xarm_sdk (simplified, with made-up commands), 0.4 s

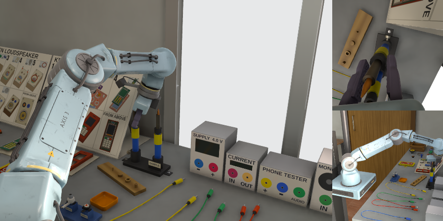R 678 234 150, -15 32 -94, 91 42 0, 31. Camera -170 -381 568, 80 48 -35, 52 -85 2
arm.set_servo_cartesian([678.4, 234.0, 149.9, -179.9, -20.6, 114.6])
arm.set_gripper_position(366)

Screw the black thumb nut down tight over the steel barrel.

arm.set_servo_cartesian([675.3, 236.8, 149.3, -180.2, -20.8, 138.8])
arm.set_gripper_position(189)
